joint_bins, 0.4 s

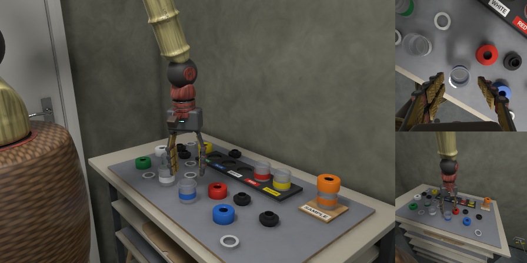R joints 6 19 42 101 -1 17 -40, 491 -51 965, 1 -1 -100, 56 -83 1, 72. Torso joints 412. Base. Camera -14 -751 1360, 58 75 -31, 78 -62 -3

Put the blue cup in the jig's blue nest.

128 129 130 129 128 124 128 138 128 128 128 128
